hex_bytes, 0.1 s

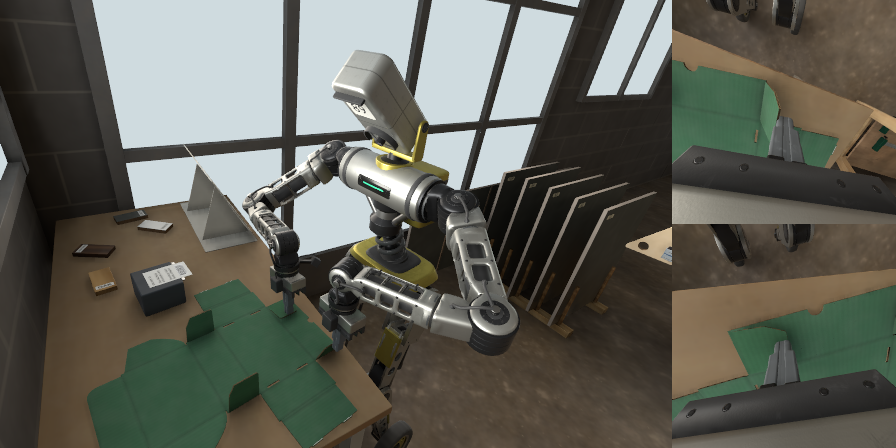R -74 712 778, 7 99 -10, 63 -12 -77, 0. L 61 666 616, 0 100 0, 63 0 -77, 0. Base. Camera 736, 4 48 88, 100 -8 0

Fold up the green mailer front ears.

800800800800800800FFF8017608088597F3803FFF800800800
